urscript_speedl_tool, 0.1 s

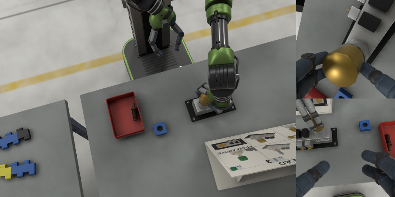R 22 784 467, 16 79 -60, -97 0 -25, 46, tips 0 -32 145, 12 31 147, -12 31 146. L 166 910 316, -21 93 29, 56 36 -75, 40, tips 0 28 144, 12 -31 147, -12 -28 146. Base. Camera 1044, -6 94 34, 100 6 0

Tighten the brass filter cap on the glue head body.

speedl(in_tool([0.000, 0.000, 0.000, 0.00, 0.00, 0.00]), a=5) # right
rq_move(163) # right
set_thumb([0.000, 0.000, 0.000]) # right
set_index([0.000, 0.000, 0.000]) # right
set_middle([0.000, 0.000, 0.000]) # right
speedl(in_tool([0.000, 0.002, -0.002, -0.02, 0.04, 0.02]), a=5) # left
rq_move(203) # left
set_thumb([0.000, 0.159, 0.062]) # left
set_index([0.000, -0.146, 0.051]) # left
set_middle([0.000, -0.123, 0.045]) # left
set_base([0.000, 0.000, 0.00])
